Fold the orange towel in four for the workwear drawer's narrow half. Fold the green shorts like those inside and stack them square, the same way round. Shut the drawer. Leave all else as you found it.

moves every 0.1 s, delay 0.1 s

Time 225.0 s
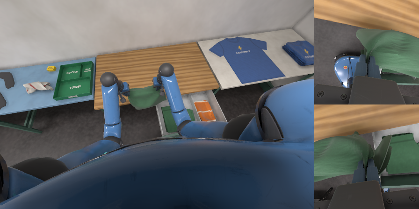C565 R496667359482597518597514519008e532649285 L445667349513596524597483519006e437649265

B501482500
B500471500
B499461500
B499454499
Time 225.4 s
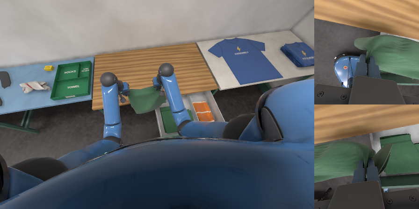C565 R498667359484597518597513519008e537649284 L446667348514596524596482519006e442649264

B499448499
B500445500
B500444501
B500445500
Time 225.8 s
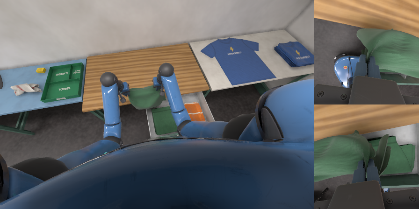C565 R496667359482597518597514519008e533649285 L445667349513596524597483519006e438649265

B500447500
B501451500
B500456500
B500463500
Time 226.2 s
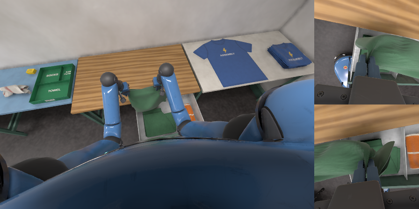C565 R496667359483597518597514519008e533649284 L445667349513596524597483519006e438649264

B500471500
B500480500
B500490500
hold
